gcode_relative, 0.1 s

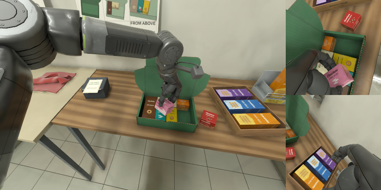R 492 -379 292, 7 3 -100, 91 41 8, 71, tips 15 4 125, 24 90 126, 7 90 126, -10 41 66, -22 39 59. L 502 -2 126, -28 28 -92, -71 59 40, 40, tips 15 -20 124, 23 -75 125, 6 -74 125, -10 -43 56, -22 -42 51. Base. Head 11 34. Camera 160 14 475, 72 16 -68, 18 -98 -3

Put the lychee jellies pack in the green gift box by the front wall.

T1 G91 G1 X0.0 Y0.0 Z0.0 A0.0 B0.0 C0.0 S71.0
T2 G91 G1 X2.3 Y-17.7 Z-2.9 A0.0 B0.8 C7.5 S25.1
